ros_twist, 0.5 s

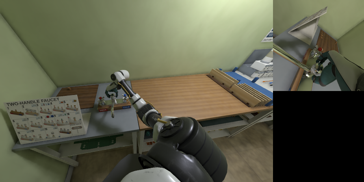R 557 -335 142, 0 -1 -100, 75 66 -1, 43, tips 15 17 125, 24 76 125, 6 76 125, -10 40 66, -21 39 60. Base. Head -48 42. Camera 48 -68 689, 50 -55 -67, -74 -67 0

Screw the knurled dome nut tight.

twist: {linear: {x: 0.003, y: 0.000, z: 0.001}, angular: {x: 0.00, y: 0.01, z: 1.24}}
gripper: {position: 0.023}
thumb: {thumb_x: 0.003, thumb_y: 0.033, thumb_z: -0.006}
index: {index_x: -0.002, index_y: -0.021, index_z: -0.002}
middle: {middle_x: 0.000, middle_y: -0.020, middle_z: -0.002}
ring: {ring_x: 0.000, ring_y: 0.000, ring_z: -0.004}
little: {little_x: 0.000, little_y: 0.000, little_z: -0.002}
cmd_vel: {linear: {x: 0.000, y: 0.000}, angular: {z: 0.000}}
head: {pan: 0.00, tilt: 0.00}
